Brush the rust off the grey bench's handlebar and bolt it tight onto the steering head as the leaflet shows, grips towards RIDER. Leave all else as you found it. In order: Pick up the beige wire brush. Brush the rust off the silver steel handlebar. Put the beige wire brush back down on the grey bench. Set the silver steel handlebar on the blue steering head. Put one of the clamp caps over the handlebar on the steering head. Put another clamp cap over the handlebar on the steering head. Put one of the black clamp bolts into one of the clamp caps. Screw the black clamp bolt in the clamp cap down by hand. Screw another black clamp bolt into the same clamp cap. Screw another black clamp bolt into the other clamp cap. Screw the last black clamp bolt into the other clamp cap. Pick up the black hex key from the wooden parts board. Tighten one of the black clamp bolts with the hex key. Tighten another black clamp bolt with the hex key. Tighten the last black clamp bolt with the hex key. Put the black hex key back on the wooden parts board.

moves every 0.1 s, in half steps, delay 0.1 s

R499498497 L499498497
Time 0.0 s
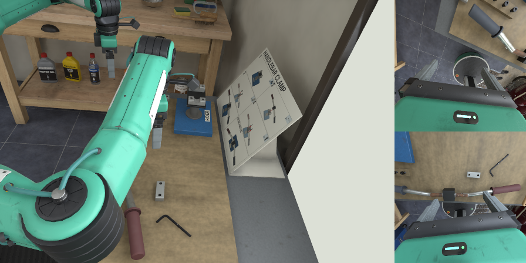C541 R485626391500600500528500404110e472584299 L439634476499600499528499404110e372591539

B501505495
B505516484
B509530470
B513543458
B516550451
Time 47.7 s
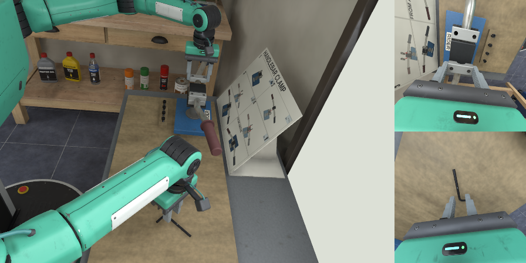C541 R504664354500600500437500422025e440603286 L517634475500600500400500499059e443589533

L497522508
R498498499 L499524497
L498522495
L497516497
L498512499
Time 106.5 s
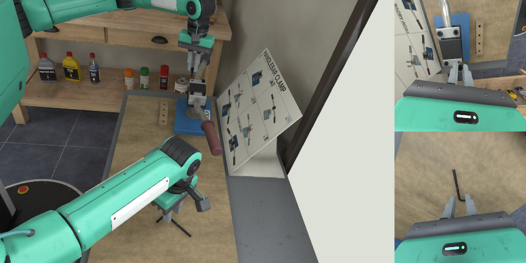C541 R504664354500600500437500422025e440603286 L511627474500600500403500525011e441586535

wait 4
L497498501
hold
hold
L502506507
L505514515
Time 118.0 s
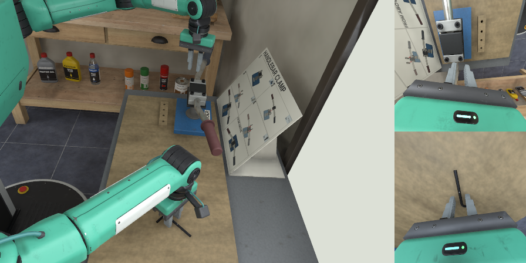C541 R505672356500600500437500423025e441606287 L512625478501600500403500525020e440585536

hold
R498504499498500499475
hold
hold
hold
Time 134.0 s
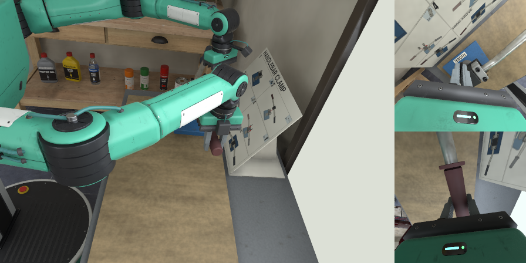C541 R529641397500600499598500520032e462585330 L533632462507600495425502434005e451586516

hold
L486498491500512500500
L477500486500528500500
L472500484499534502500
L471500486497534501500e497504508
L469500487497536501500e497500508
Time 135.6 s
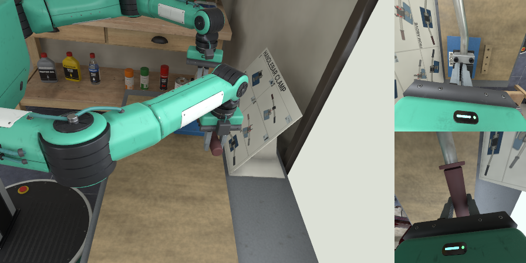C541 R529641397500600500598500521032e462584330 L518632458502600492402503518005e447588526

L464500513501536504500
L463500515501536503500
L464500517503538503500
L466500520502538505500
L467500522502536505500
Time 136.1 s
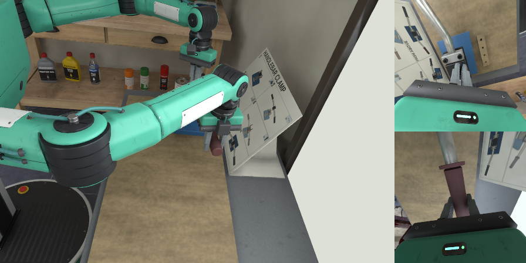C541 R529641397500600500598500520032e462584330 L512632461499600491414503551005e444589530

L466500524503536503500
L467500527503538503500
L471500530503538503500e492498512
L472500533505538504500
L474500533505536504500
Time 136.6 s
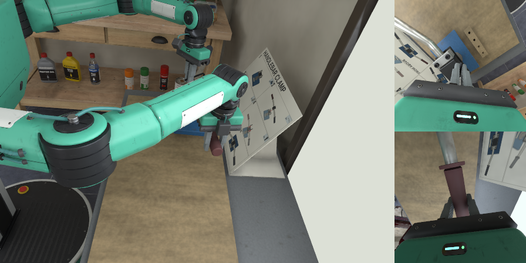C541 R529641397500600500598500520032e462585330 L507632465496600492436504577005e442589535

L477500536505538504500
L478502539504538501500
L479502541504538501500
L483502543506538502500
L485502543506538502500
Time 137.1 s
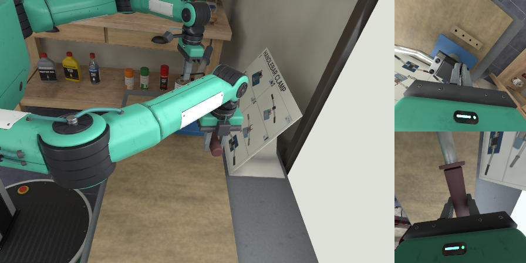C541 R529641397500600500598500520032e462585330 L504632470494600494466504594005e439590538

L489502545506538502500e492500510
L492502548506540502500e493494508
L496502549504540501500
L498504548504536501500
L499504540504524499500
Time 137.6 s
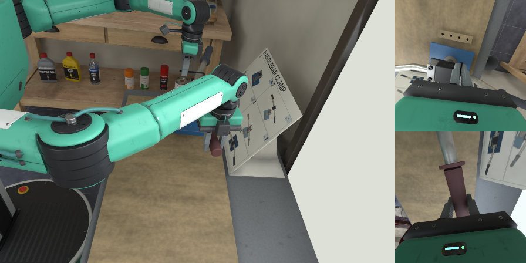C541 R528641396500600500598500520032e462585331 L503632476492600497500503600005e438590540

L500504532
hold
hold
L499502515504494499500
L499502504504484499500
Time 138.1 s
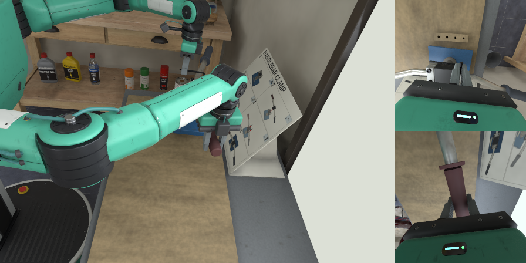C541 R528641396500600500598500520032e462585331 L503632478492600497506503600005e438590540

L499502491504478501500
L498502482502476501500
L498500487
L498500495500496500500
L498498499
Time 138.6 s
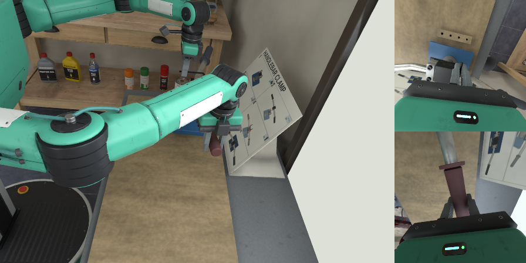C541 R528641396500600500598500520032e462585330 L503632475492600498490501600005e439590538

hold
hold
hold
hold
L499500497
hold
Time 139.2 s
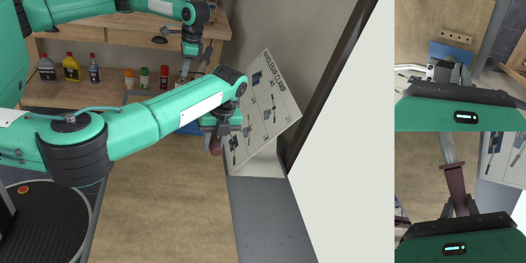C541 R528641396500600500598500520032e462585330 L503632475492600498490501600005e439590538

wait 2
L499498497
L499496497
L499490497
L498486499
L498482499
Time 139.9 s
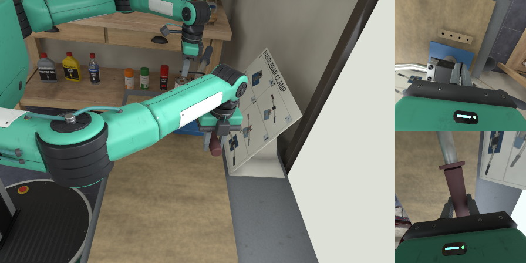C541 R528641397500600500598500520032e462585330 L503631475492600498490501599005e439590538

L501478496500498500500
L518476485501488498500
L536476470501478496500
L549480456502470494500e534480444
L558484448502464494500
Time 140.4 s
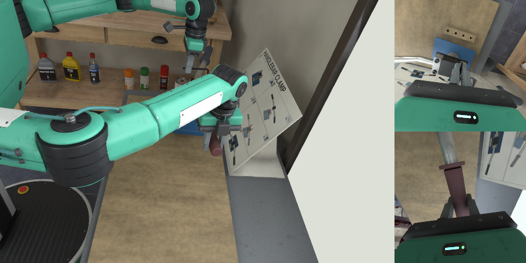C541 R528641397500600500598500520032e462585330 L509626470493600498479501598005e444586530

L560488449502462494500
L560494449502462494500
L561500447502464494500
L560506449504464495500
L551510458504470495500
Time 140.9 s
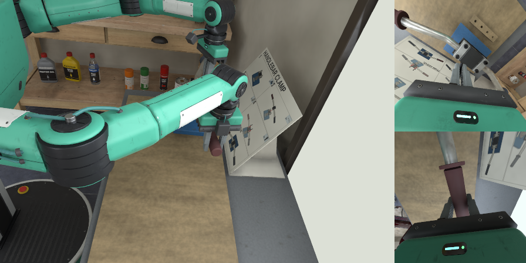C541 R528641397500600500598500520032e462585330 L526624455498600499447500585005e454584509

L536512470502470494500
L518508485501446496500e510500465
L505502498501418498500e504496482
L499498502499406497500
L497498503498402499500
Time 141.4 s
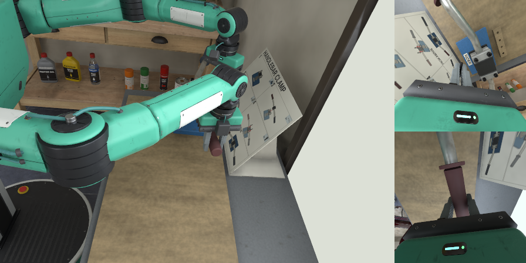C541 R528641397500600500598500520032e462585330 L533627449500600501411500545005e456584502

L497498501498402499500e503496491
L497498501498402499500
L497498501498402499500
L497500501500402500500
L497500501500402500500e501494490
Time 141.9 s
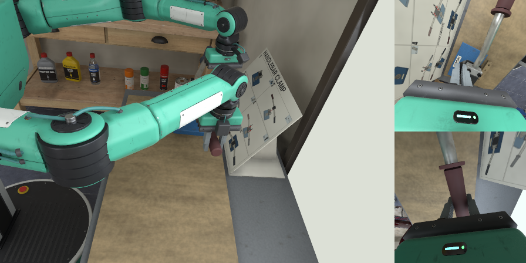C541 R528641397500600500598500520032e462585330 L533627450500600500410500456005e456583502

L497500501498402499500
L497498501498402499500
L497498501499410497500
L500502500499442491500
L502506501499478485500
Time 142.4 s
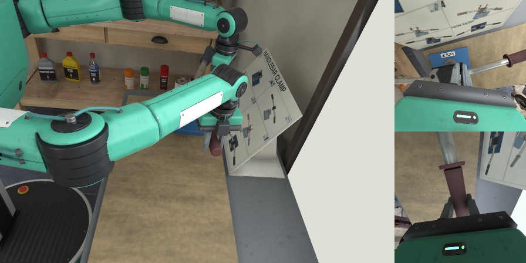C541 R528641397500600500598500520032e462585330 L532627450501600500476501403005e455583503

L501506503498498487500
hold
L498498499500500500500
hold
hold
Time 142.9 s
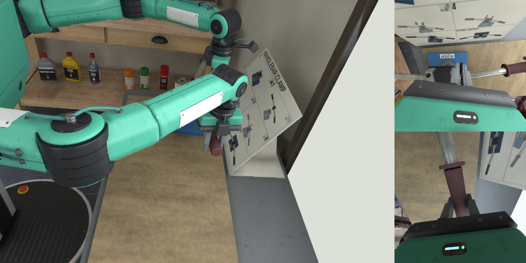C541 R528641397500600500598500520032e462585330 L533628450508600500480502402005e454583506

hold
hold
L497500503
L498500506
hold
L497498501
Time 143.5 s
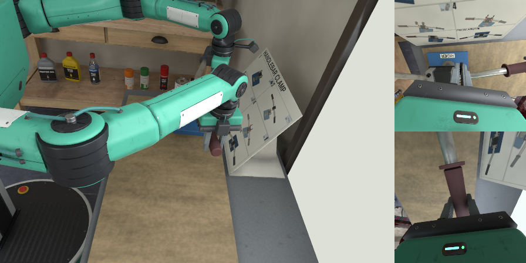C541 R528641397500600500598500520032e462585330 L533628450508600500480502402005e454583506

hold
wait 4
L488496504500504489500e491494525
L477492505496508480500e479494554
L474492508494506475500e476500562
L479494505494504475500
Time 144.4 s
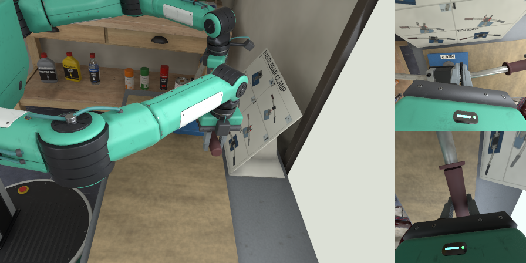C541 R528641397500600500598500520032e462585330 L530627451518598498476503403005e450582516

L489498502496502486500
L496504501
L499506497500500500500
L496502499
hold
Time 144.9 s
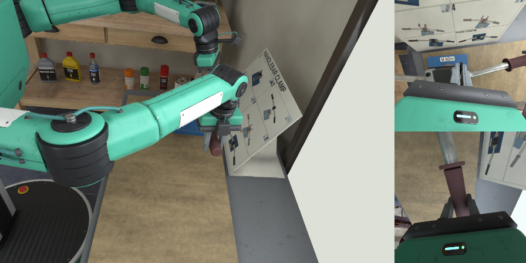C541 R528641397500600500598500520032e462585330 L528628451527596496476503403005e449583521

L499502504499500502500
L501508503502500511500
L504516499505500521500
L505520498508500526500
L504518499507500523500
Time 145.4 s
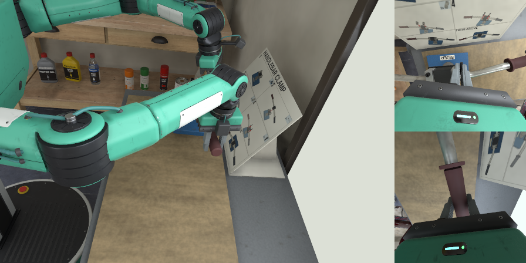C541 R528641397500600500598500520032e462585330 L529630451517599498475502403005e452584514

L500510494504500514500
L497502490
hold
hold
L497498497
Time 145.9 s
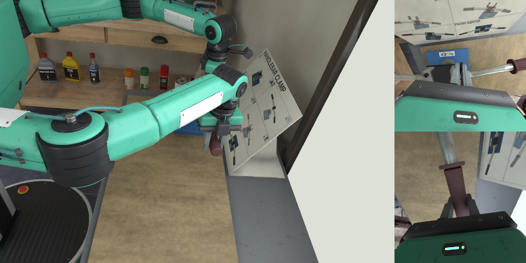C541 R528641397500600500598500520032e462585330 L529632450507600501475503403005e454584509

hold
L496498494498500499500
L492500487498512499500
L489500477500526500500
L486500474499534502500e505500487
L482500473497536501500
L479500474498536499500
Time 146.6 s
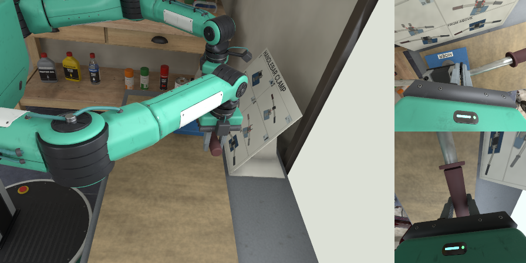C541 R528641397500600500598500520032e462585330 L528632447507600500456503410005e454584509

L478500473497538501500
L475500474499538502500
L472500476499538502500
L472500477497536501500
L469500479499536502500
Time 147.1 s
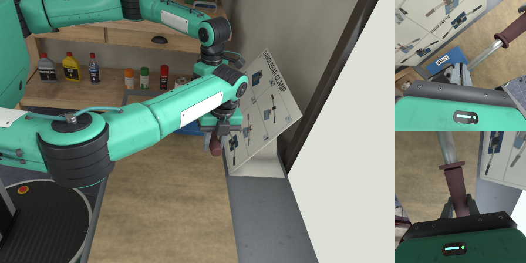C541 R528641397500600500598500520032e462584330 L524632441507600498428504431005e454585509

L466500482499538502500e499502504
L465500484499538504500e499502504
L465500486499536504500e502506501
L464500488499536504500e498506506
L461502491501538504500
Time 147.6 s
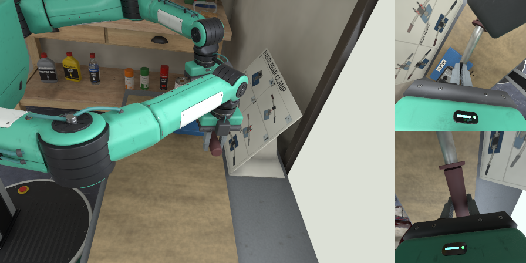C541 R528641397500600500598500520032e462584330 L519632438506600495408504460005e453585511

L460502493501538504500
L460502494501536504500
L458502498501536504500
R499498502501500498500 L458502500501538504500
L458502505501536504500
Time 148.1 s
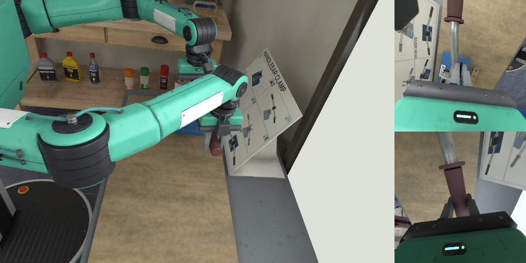C541 R528641397500600500598500520032e462584330 L512632437505600493400504494005e452587515

L458502506502536505500
L459502509502538505500
L457502513503538503500e496502511
L459502515503538503500e492500516
L460502518502536505500
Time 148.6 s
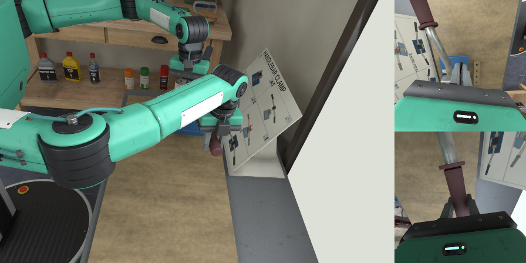C541 R528641397500600500598500520032e462584330 L506632437503600492404505529005e450587519

L459504520504536506500
L460504524504538506500
L461504527505538504500
L464504530505538504500
L465504532505538504500
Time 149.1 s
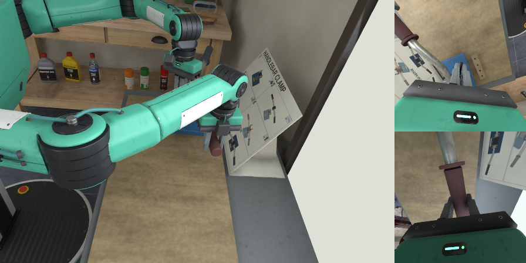C541 R528641397500600500598500520032e462584330 L500632440500600492420505560005e448589523

L467504535505538504500
L468504538505538504500e489500519
L472504539505538504500
L474504539505534504500
R501498503 L479504535505522504500
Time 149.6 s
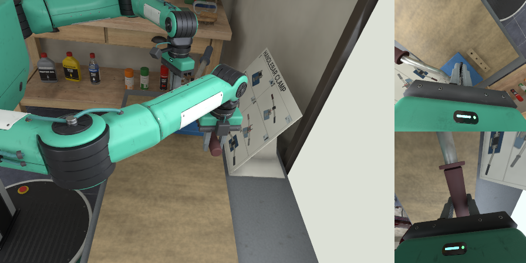C541 R528641397500600500598500520032e462585330 L496632445497600492444505583005e446590528

L484504528505510504500
hold
hold
L494504513505494504500
L499504504505484504500
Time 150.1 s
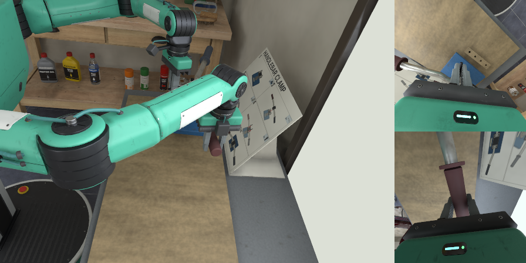C541 R528641397500600500598500520032e462585330 L496632446496600492450505586005e446590528

L504504495504480501500
L508502488502478501500
L507502492
hold
hold
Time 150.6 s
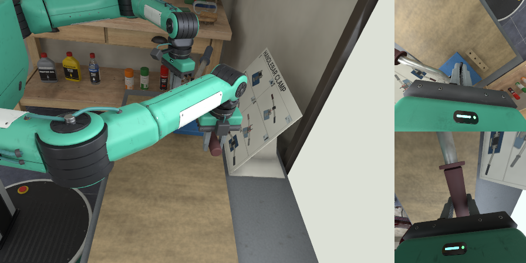C541 R528641397500600500598500520032e462585330 L497632444496600494439502579005e448589524

hold
L499498502
L499496502
L497492501
L497486501
L497480501
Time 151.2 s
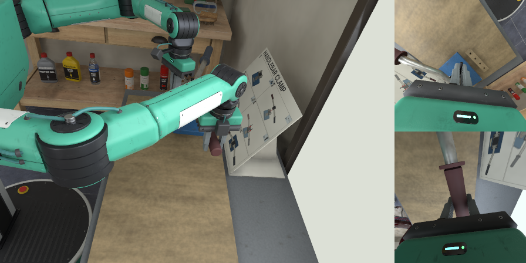C541 R528641397500600500598500520032e462585330 L497631444496600494439502579005e448589524

L504478501500496500500
L530476506501486498500
L557476513503476499500
L579480517503470499500e515480463
L593484520503466497500
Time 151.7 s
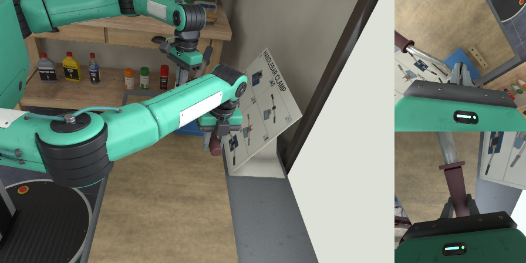C541 R528641397500600500598500520032e462585330 L505626446497600495429501571005e450585519

L598488522506464496500
L598496523505462498500
L596502521503462497500
L594506522506464496500
L580510519505470498500
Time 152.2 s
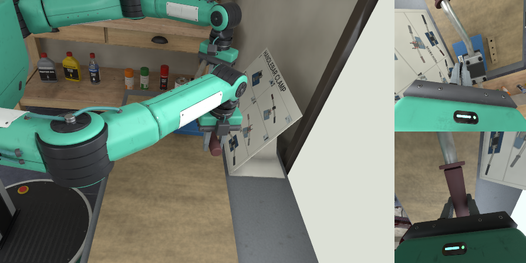C541 R528641397500600500598500520032e462585330 L532625451499600498410500543005e456584501

L561510515503470497500
L531508509503446497500e507498449
L509502503501418498500e503496473
L499498502501406498500e501500485
L496500501498406499500
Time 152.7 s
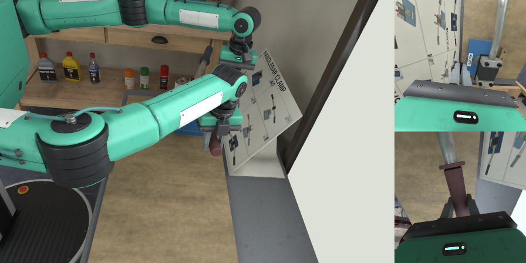C541 R528641397500600500598500520032e462585330 L543627454500600500400500491005e458583490

L496500501498404499500
L497500501500404500500
L497500501500404500500e500500487
L497498501498404499500
L497498503498404499500
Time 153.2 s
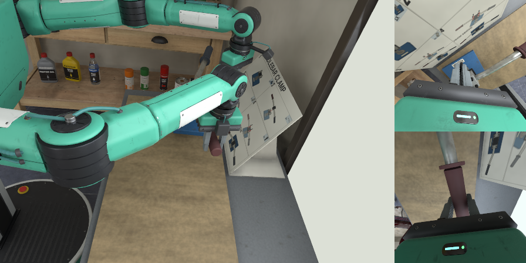C541 R528641397500600500598500520032e462585330 L543627453500600500446500416005e458583491

L497500501499410497500
L499504502503446491500e499500508
L499506502505480487500
L499504502501498490500
L497502501
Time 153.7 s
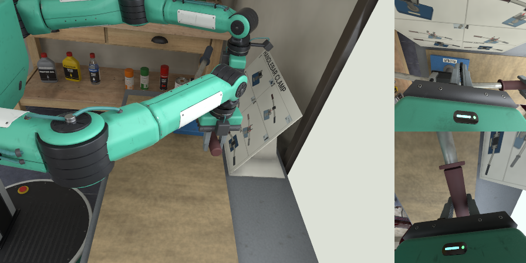C541 R528641397500600500598500520032e462585330 L543628454506600503495503400005e457583495

hold
hold
hold
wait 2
L489496500496504488500
L479494499491510478500
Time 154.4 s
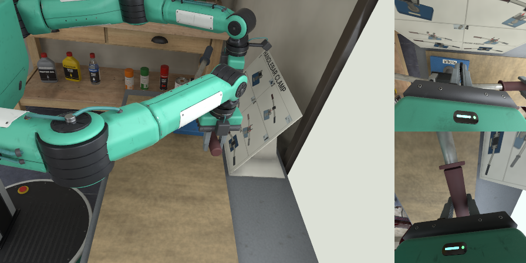C541 R528641397500600500598500520032e462585330 L543628453511599501494502400005e456583500

L473492503492508474500e476502583
L478494501494504475500e478498564
L487498500497500484500
L496504501
L498504499500500500500
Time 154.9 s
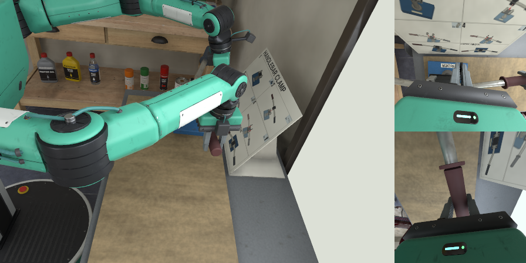C541 R528641397500600500598500520032e462585330 L539627454528596496491499400005e451583515

hold
L497500501
L497502503499500502500
L501508503500500511500
L504516499503500522500
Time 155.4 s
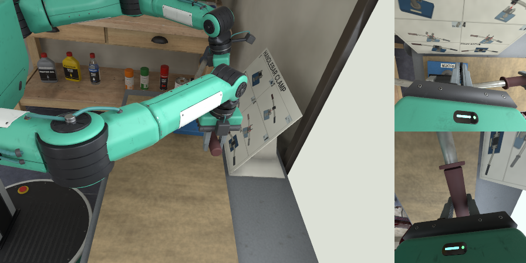C541 R528641397500600500598500520032e462585330 L539628454524597496490499400005e452584513

L505520498503500527500
L505518498502500524500
L502510494501500515500
L499502491
hold
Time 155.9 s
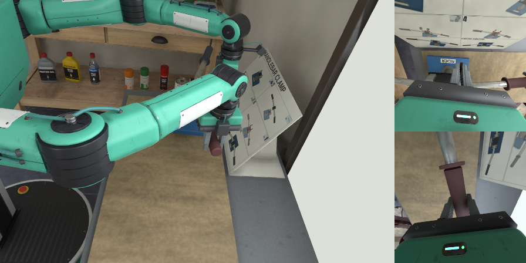C541 R528641397500600500598500520032e462585330 L540632453506600499490499401005e456586501

L498498495
hold
hold
L496498488498512499500
L493500478498528499500
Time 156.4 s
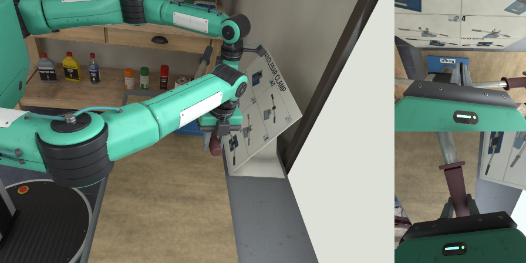C541 R528641397500600500598500520032e462585330 L540632452506600498485499401005e456586501

L490500473498534499500
L487500470500536500500
L485500471498536499500e503500491
L483500471498536499500
L480500472498536499500
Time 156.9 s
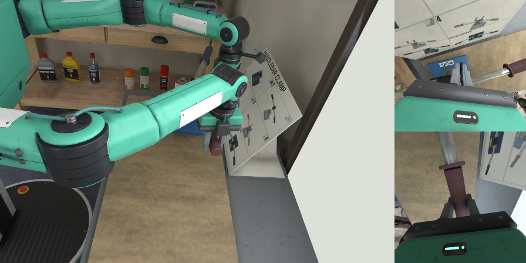C541 R528641397500600500598500520032e462584330 L538632446506600497454500411005e457586499

L478500473497538501500
L475500474497538501500
L472500476497536501500
L470500477499538502500
L469500479499538502500
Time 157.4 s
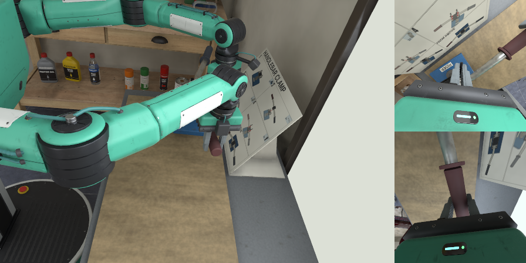C541 R528641397500600500598500520032e462584330 L534632441505600495426500433005e456587500

L467500480499536502500e499500502
L465500484499536504500
L463500485499538504500
L462500487499538504500
L461500491501536504500
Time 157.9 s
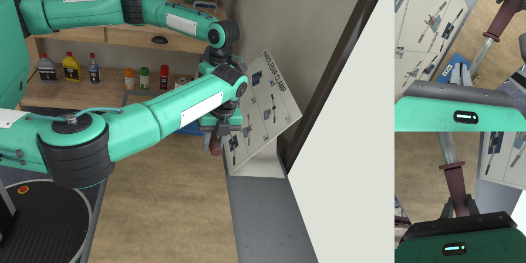C541 R528641397500600500598500520032e462584330 L528632438503600493407501462005e456587503

L460500493501536504500
L459500496501536504500
L458500498501538504500
L458500500501538504500e495504513
L456502504502536505500e496500511
